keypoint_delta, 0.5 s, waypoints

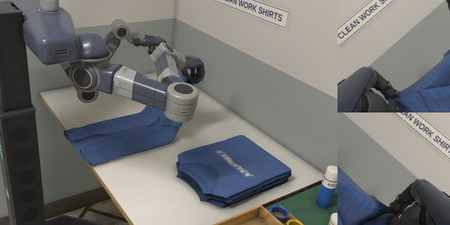R 138 632 1471, 30 91 29, 65 -42 63, 0, tips 15 38 124, 21 53 126, 5 51 127, -12 47 122, -28 49 109. L 20 631 1646, 40 91 15, -85 42 -32, 0, tips 16 -38 124, 20 -52 126, 7 -52 126, -13 -47 122, -28 -49 109. Base. Camera 1692, 3 47 88, 100 -7 0

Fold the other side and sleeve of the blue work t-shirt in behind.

R502501501t505537479i498475488m500486492r500500499l500500500 L501501501t504463480i499523489m498512493r500500500l500499500 B476500500
